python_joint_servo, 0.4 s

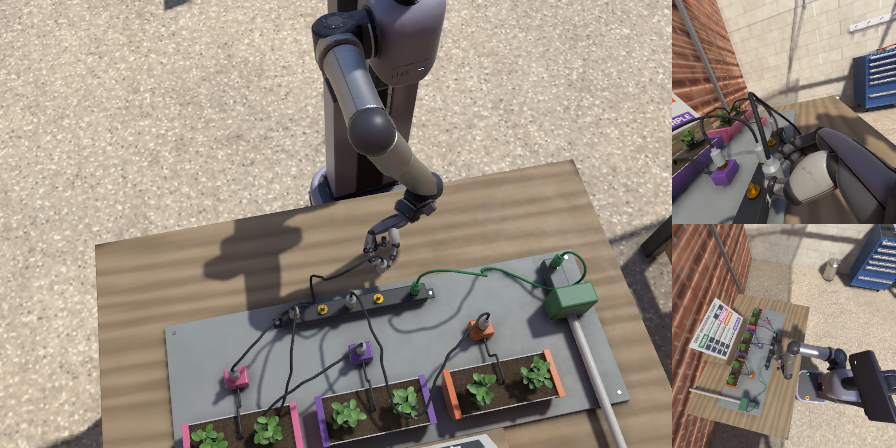R joints 106 7 28 109 65 96 61, 480 -186 932, 83 -32 -45, -36 -93 1, 15, tips 13 24 104, 20 52 105, 5 51 105, -9 36 47. Torso joints 832. Base. Camera 987 -450 2263, -42 13 -90, 30 95 0
arm.servo_j([1.848, 0.116, 0.490, 1.910, 1.135, 1.671, 1.073])
arm.gripper.move(0.015)
arm.move_thumb(0.013, 0.024, 0.104)
arm.move_index(0.020, 0.052, 0.105)
arm.move_middle(0.005, 0.051, 0.105)
arm.move_ring(-0.009, 0.036, 0.047)
torso.move(0.832)
base.move(0.000, 0.000, 0.000)

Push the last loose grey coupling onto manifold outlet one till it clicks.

arm.servo_j([1.850, 0.128, 0.473, 1.858, 1.116, 1.633, 1.023])
arm.gripper.move(0.000)
arm.move_thumb(0.017, 0.059, 0.087)
arm.move_index(0.016, 0.032, 0.097)
arm.move_middle(0.004, 0.035, 0.097)
arm.move_ring(-0.009, 0.036, 0.048)
